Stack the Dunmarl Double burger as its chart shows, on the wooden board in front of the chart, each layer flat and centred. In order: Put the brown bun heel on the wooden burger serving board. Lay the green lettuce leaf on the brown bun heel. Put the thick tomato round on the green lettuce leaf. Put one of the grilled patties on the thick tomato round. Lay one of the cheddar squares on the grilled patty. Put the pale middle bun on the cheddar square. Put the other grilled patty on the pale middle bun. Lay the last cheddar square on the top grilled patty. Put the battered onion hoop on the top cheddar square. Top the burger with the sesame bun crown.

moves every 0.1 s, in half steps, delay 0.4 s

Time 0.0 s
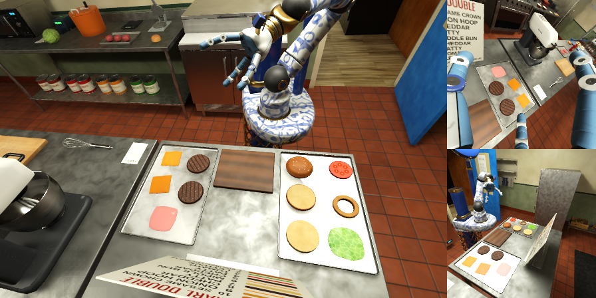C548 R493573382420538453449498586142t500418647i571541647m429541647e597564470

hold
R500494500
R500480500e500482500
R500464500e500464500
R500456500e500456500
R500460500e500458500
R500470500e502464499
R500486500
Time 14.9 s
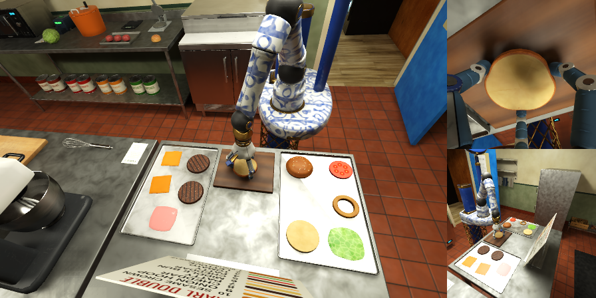C548 R504681382500600500463500593100t500439647i549528647m451528647e536550412

Ri498499500m501499500
Rm503498500
R500498500t500498500i499499500m502499500
R500488500
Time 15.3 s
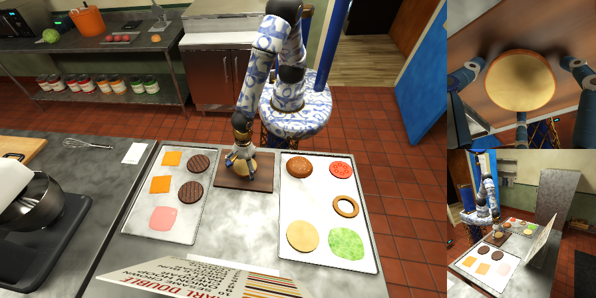C548 R504681382500600500463500593121t500434647i560535647m439535646e536550412

R500478500
R500472500496500504500
R500470500491500508500
R501470501484500512500
R503474503479498516500
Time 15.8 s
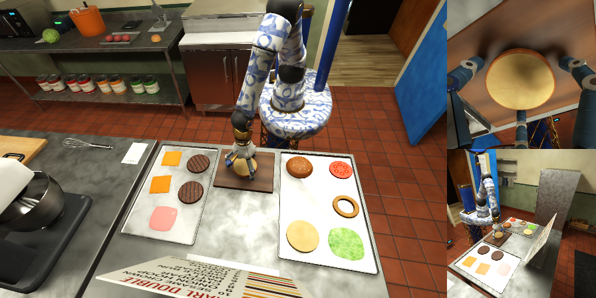C548 R504678382500600500463500593119t500433647i558533647m441534646e537548414

R503476503476498519500
R501476501476500519500
R501480501479500516500
R501484501482500513500
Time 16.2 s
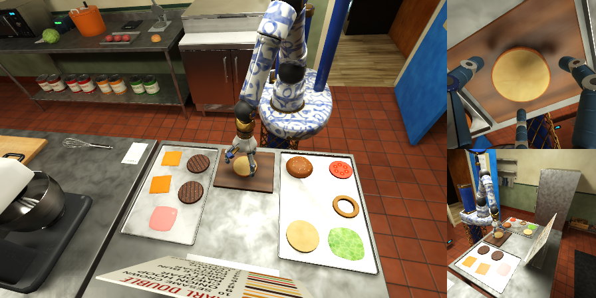C548 R504672382492599489462507592119t500432647i558533647m441534646e541543422

R501488501488500511500
R500492500493500507500
R500496500
hold
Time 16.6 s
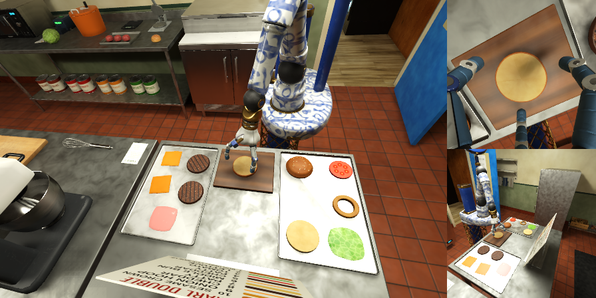C548 R504668382480594473460517590119t500432647i558533647m441534646e544539431

hold
hold
R515498487497496500500t500505500i495497500m506497500
R533494470494490500500t500511500i490495500m510494500
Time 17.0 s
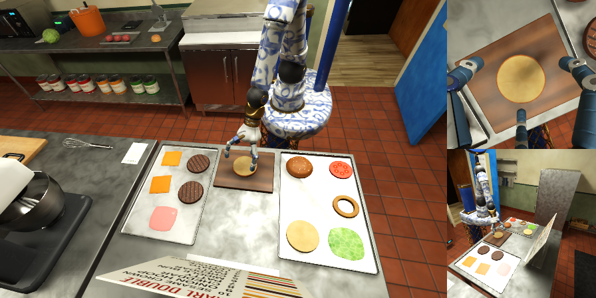C548 R504667382477593470459519589119t500432647i558533647m441534646e544539433

R550488454493486501500t500511500i489494500m511494500
R565484444490482501500t500508500i489494500m511494500
R575484434489478502500t500505500i490494500m511494500
R580484427489476502500t500504500i490494499m511494499
R583486425487476501500t500505500i490494495m510494495
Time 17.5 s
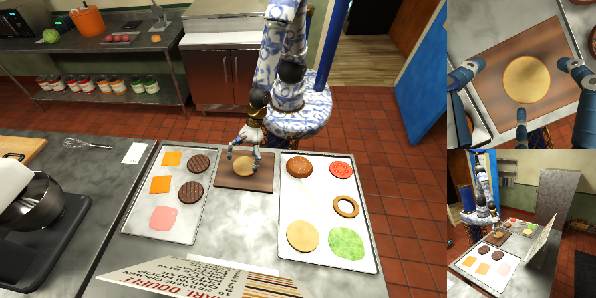C548 R508666377479592467455521587104t500440647i552530647m448530646e546538433

R584490426487476501500t500507500i490494491m510494491
R583492427486476502500t500509500i489494488m511493488
R584496426487476501500t500512494i490494490m510494490
R583500425489476499500t500512490i490495494m509495494
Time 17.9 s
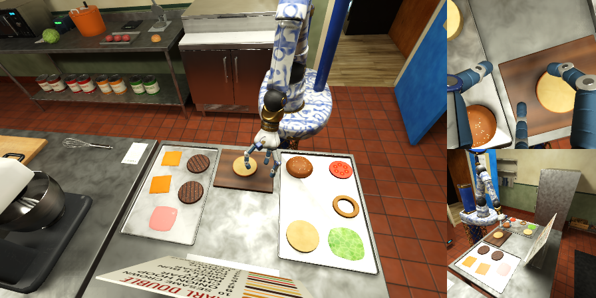C548 R524663363483589457442526577081t500447647i540523646m461523646e550538430

R583504425492476500500t500512487i497498498m503499498
R583506425500474503500t500511491i496498500m503498500
R583508425507472505500t500509495
R583510425510472505500t500506498
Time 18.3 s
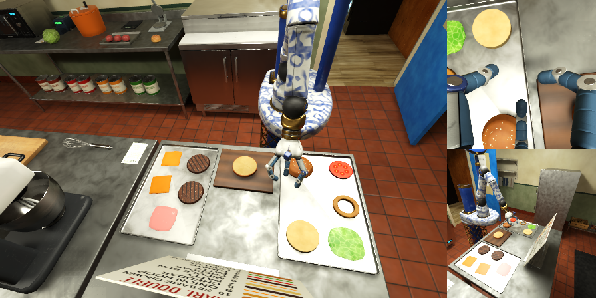C548 R542662347490584447429531563052t500459644i527515634m474515633e552541423

R580512427511472503500t500499502i496498498m504498498
R571510435508476503500t500503499i487492492m513493492e546532455
R561508445506480503500t500498500i501500500m501500500
R543504461504486502500t500503499i503502502m497502502
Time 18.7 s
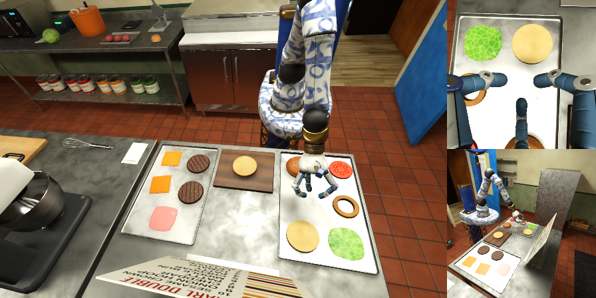C548 R559663331499585447417529548037t500472633i522513633m477513633e562546412

R527502473503490500500i507504504
R512502486
R504502496
R500498500500500500500
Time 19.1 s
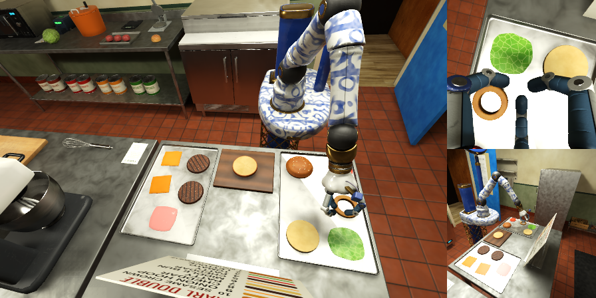C548 R574666318504588454410523536027t500473633i516509630m484510630e571553403

hold
R500500500
R500502500
R501512499506500500500
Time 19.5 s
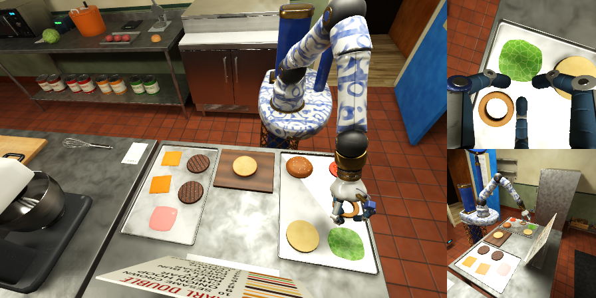C548 R576666315506589455409523533034t500475633i521512633m479513632e572554402

R501522499514500501500
R503532497521500502500
R502538496525500504500
R503544494530500503500
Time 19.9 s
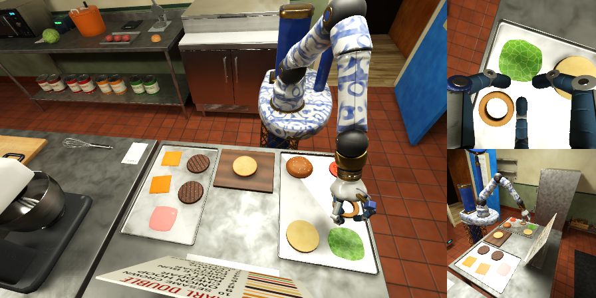C548 R576666315506589455409523534034t500475633i521512633m479513632e572554401

R503548494532500503500
R502544496528500504500
R503538497524500503500
R501536499518500502500
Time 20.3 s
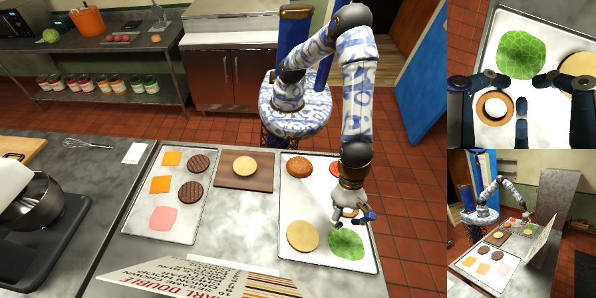C548 R577674315504595470408515537034t500475633i522512633m479513632e577563394

R500538497513500502500
R500530500508500500500
R500518500506500500500
R500508500
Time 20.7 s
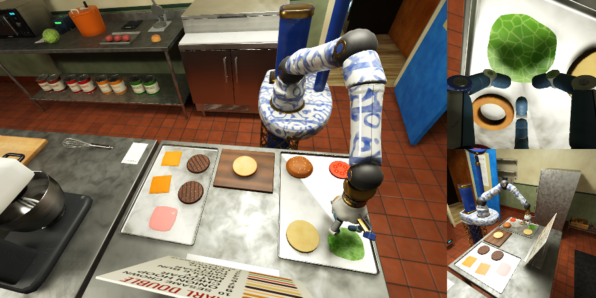C548 R577683315502600490408505539034t500475633i522512633m479513632e580574386

hold
hold
Rt500506500i496498501m503498501
hold
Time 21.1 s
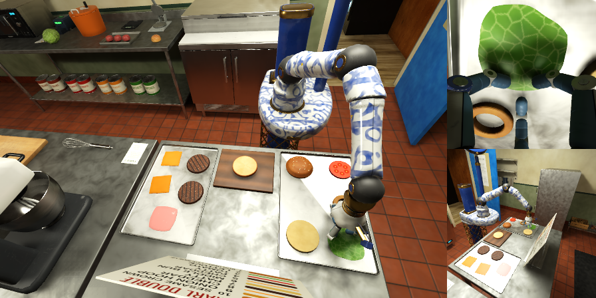C548 R577688314501600496408502539034t500475633i521512632m479512632e580578383

Rm503498501
Rt500503500i496498501m503498501
Ri496498501m503498501
Rt500503501m503498501
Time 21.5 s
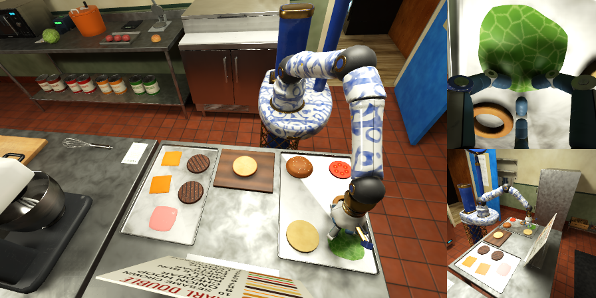C548 R577688314500600496408502539028t500479632i519511632m480511632e580578383

Ri496498501m504498501
Rt500503501i496498501
Rt500504500m504498500
Rt500504500i496498500m504498500
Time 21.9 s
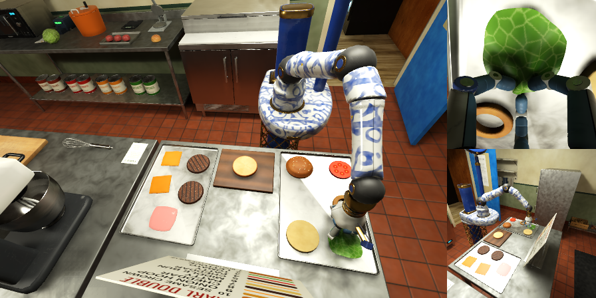C548 R577688314500600496408502539020t500482632i515509632m484509632e580578383

Rt500504500i500500501m504498500
Rt500504500m504498500
Rt500504500m504498500
Rt500499500i501500500m504498500
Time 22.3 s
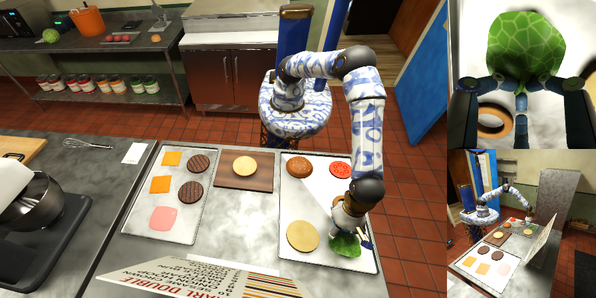C548 R577688314501600496408502539012t500487632i512507632m488507632e580578383

Rm504497500
Rt500502499i498498499m502499499
Rt500506498i493496497m505497496
Rt500509496i489494494m509495493
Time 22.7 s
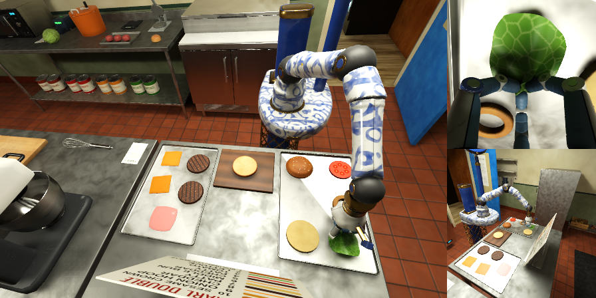C548 R577688314501600496408502539008t500489632i512508632m491506633e580578383

R499502501t500508495i489494493m509495492
R499494501t500507496m509494493
R500482500497500500500
R500474497489500499500
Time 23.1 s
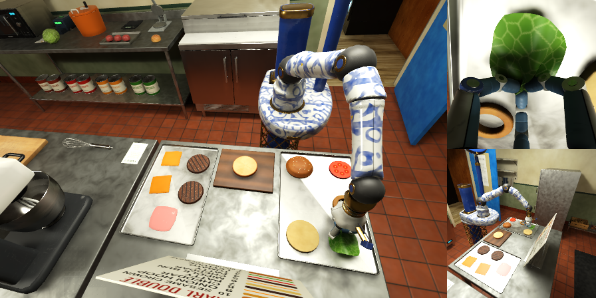C548 R577688314501600496408502539005t500490631i511506631m492505631e580578383

R502464496482500498500
R500454494475500496500m510494493
R500448494473500497500t500507496
R500446494477500499500
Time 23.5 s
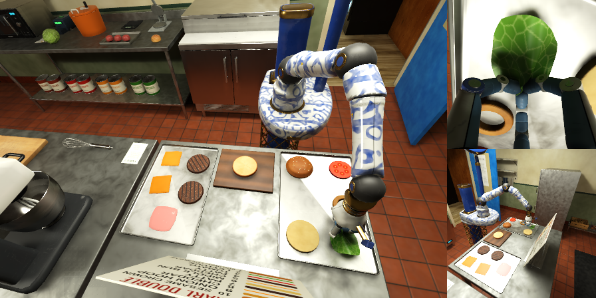C548 R577685314501600493408504539003t500491631i509505631m492505631e580575385

R500448494482500498500
R500456494482500498500
R500470497486500499500
R500486500
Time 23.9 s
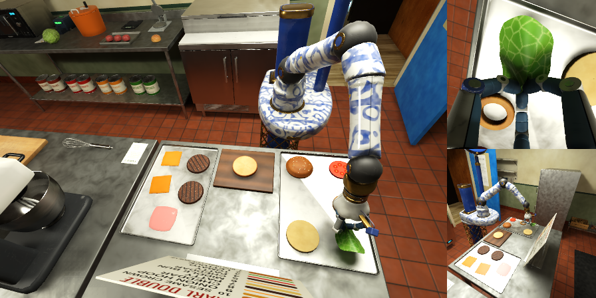C548 R577674312503597475408512538003t500491631i509505631m492505631e578564393

R500496500499500499500
hold
hold
hold
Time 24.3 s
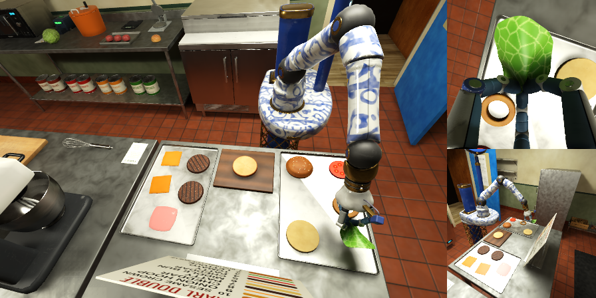C548 R577667312504594466408517536003t500491631i509505631m492505631e577559398

hold
R490498509i492496495m509494494
R476494522t500505497i493496495m508494494
R464490532m508495495
R456486540i494496496
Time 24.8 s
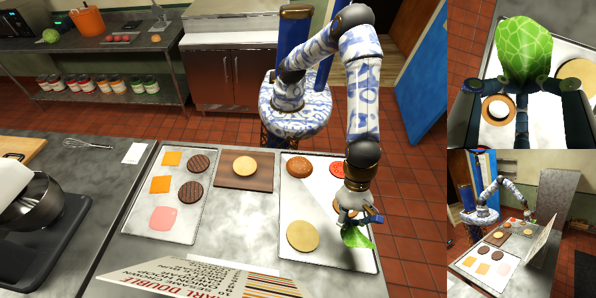C548 R577667312505594466408517536003t500491631i509505631m492505631e577559398

R445484550m507495495
R435482559t500505497
R429482567
R423484573501500501500
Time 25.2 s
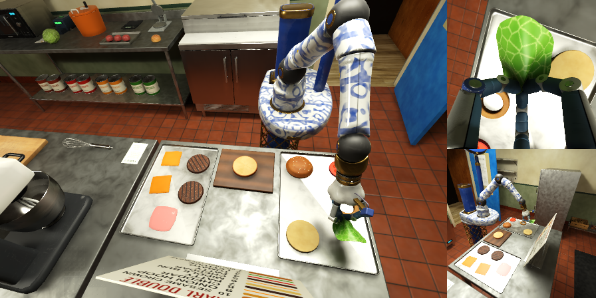C548 R571666318505594466408518536003t500491632i509505631m492505632e572554402

R418490577
R416498577i494497496
R417502575
R417504575
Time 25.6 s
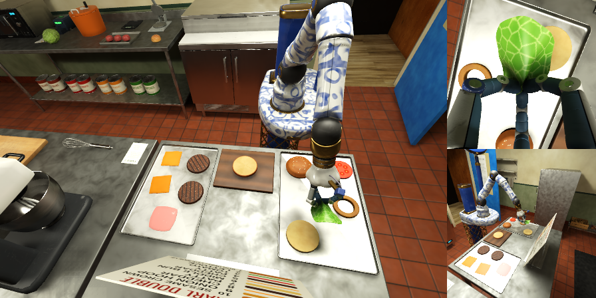C548 R556662332505594465408518536003t500491632i509505632m492505632e562546411

R416504577
R417504578501500501500
R417504578
R418504577
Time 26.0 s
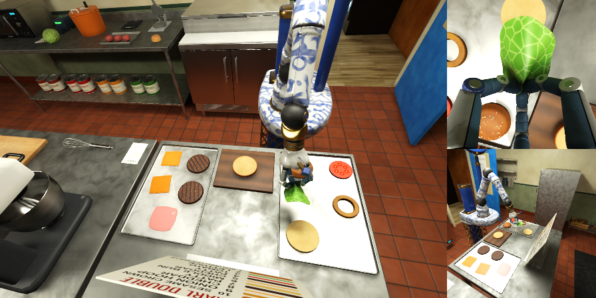C548 R538662349505594466408518536003t500491632i509505632m492505632e552541421

R417506575
R418506577
R423516578504500502500
R431528576510500502500
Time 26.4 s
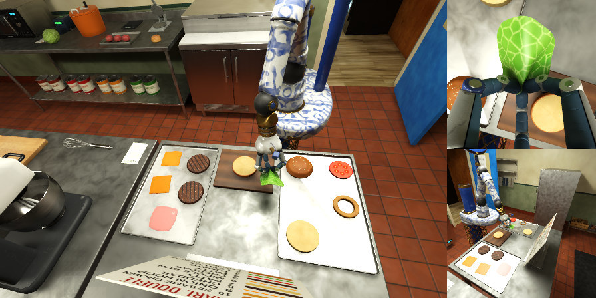C548 R521662365505594466408518536003t500491632i509505632m492505632e545539430

R456548562518500502500
R481562547522500504500
R496556531525500504500
R499540520525500504500
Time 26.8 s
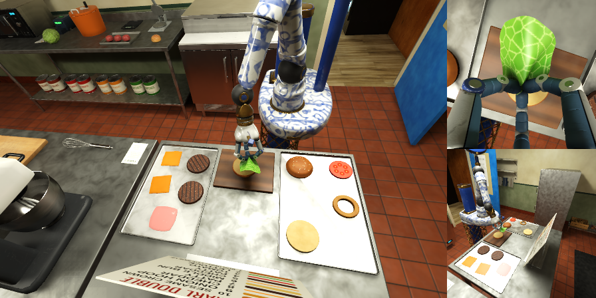C548 R505666382505595468408517536003t500491632i509505632m492505632e538540433

R499526511520500504500
R500520508514500504500
R498514507510500502500
R500508503507500502500
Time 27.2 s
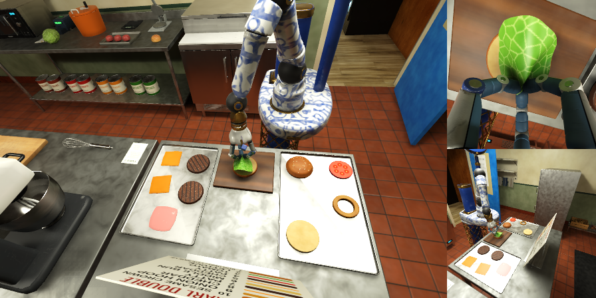C548 R502677390503599485408509538003t500491632i509505632m492505632e534544424

hold
R500500500
hold
hold
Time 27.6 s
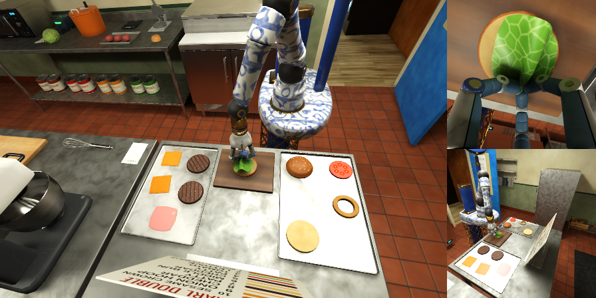C548 R502680392501600493408504539003t500491632i509506632m492505632e535546418

R500502500m507495495
Rt500503498i496498497m505497496
Rt500495500i503501499m497501499
Rt500485501i511506501m488506501
Rt500483501i513507501m485508501
Rt500485501i512507501m486507501
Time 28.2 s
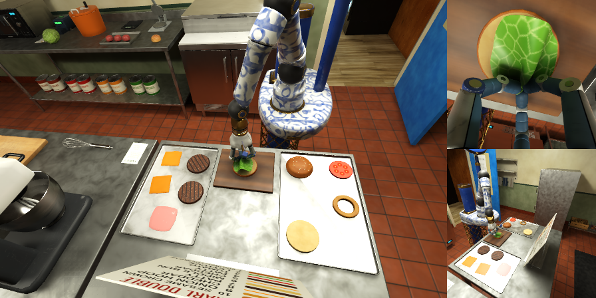C548 R502680392501600493408504539003t500491632i509506632m492505632e535547418

Rt500490500m494503500
Rt500494500i505503500
Rt500499500i491495496m511494495
Rt500511496i479488487m521488486
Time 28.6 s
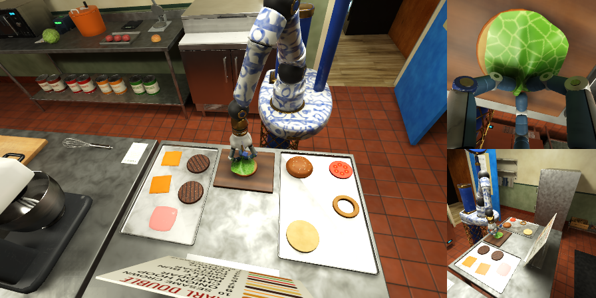C548 R502680392501600493408504539028t500477632i519510632m481511633e535547418

Rt500520490i472484477m527485477
Ri479488482m520489482
R500496503497500500500t500506496i493497494m506497495
R500492503494500500500t500493504i506506506m492507507
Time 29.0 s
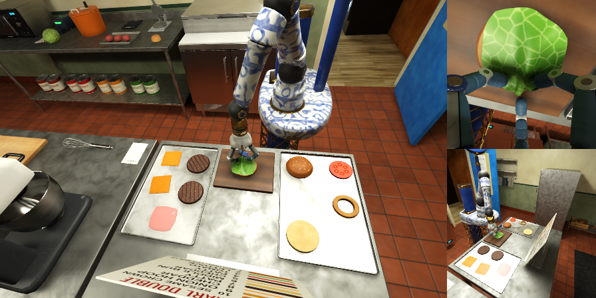C548 R502680392501600493408504539032t500471632i520511631m482510631e535547418

R498484504490500498500t500486506i517512510m482513511
R500478506486500496500t500485507i520514510m479515511
R500472506480500496500t500491504i514510506m485510506
R501466504476500497500i506505502m493504502
